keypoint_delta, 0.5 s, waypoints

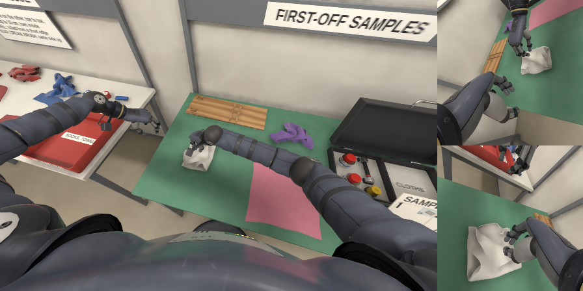R -98 619 380, 0 100 -1, -68 0 73, 9, tips 15 35 124, 23 59 125, 7 59 125, -10 41 66, -21 39 60. L -317 544 425, 0 100 1, -94 0 -35, 36, tips 15 -21 124, 24 -72 125, 6 -72 125, -10 -40 66, -21 -39 60. Base. Head 6 57. Camera 1545, 0 84 54, 100 0 0

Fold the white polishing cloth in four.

R475550523500501501495500508t500499500i500500500m500500500r500500500l500500500 L465489493497501495502501505t500500500i499500500m500500500r500500500l500500500 B500500500 E501500
